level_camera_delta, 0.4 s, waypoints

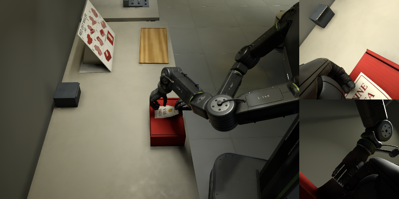R 137 883 798, -88 47 -1, -47 -88 -5, 0, tips 12 35 105, 17 44 105, 4 43 106, -10 39 101, -23 40 92. L 61 864 803, 30 95 -7, 93 -31 -22, 16, tips 13 -25 104, 18 -54 105, 3 -54 105, -11 -55 102, -23 -56 92. Base. Camera 991, 1 72 70, 100 -1 0

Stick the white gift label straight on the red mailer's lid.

R500502500t500513495i500492497m500496497r500500500l500500500 L500529499500500500500t500500500i500500500m500500500r500499500l500500500 B500500500
